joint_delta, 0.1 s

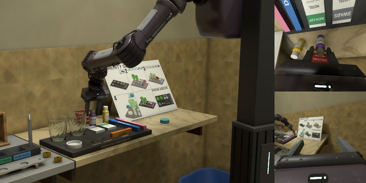R joints -27 80 -45 82 65 52 -95, 358 -407 1039, 70 71 -7, 71 -70 -3, 110. L joints 3 41 -5 78 -52 -41 62, 491 421 872, 31 2 -95, -7 100 0, 42. Torso joints 901. Base. Camera -1122 1030 1290, 87 -45 -18, -46 -89 0

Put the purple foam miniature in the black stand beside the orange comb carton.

L503494485479527509479500 B500500500
